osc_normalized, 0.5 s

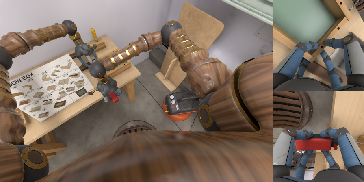R 433 82 40, -5 -3 -100, 90 -42 -3, 49, tips 0 -38 177, 29 -9 175, -9 31 174, -37 3 177. L 721 188 64, -36 -14 -92, -87 -32 38, 76, tips 0 40 176, 17 3 180, 0 -56 179, -16 3 179. Base. Camera 91 -16 747, 41 -11 -91, -26 -97 0

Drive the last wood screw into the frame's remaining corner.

[0.002, 0.001, 0.001, 0.000, 0.000, 0.000, 0.65, 0.000, 0.000, 0.000, 0.000, 0.000, 0.000, 0.000, 0.000, 0.000, 0.000, 0.000, 0.000, 0.000, 0.000, 0.000, 0.000, 0.000, 0.000, 0.20, 0.000, 0.018, -0.004, 0.016, -0.075, 0.027, -0.004, 0.000, 0.002, -0.023, -0.067, 0.034, 0.000, 0.000, 0.000]
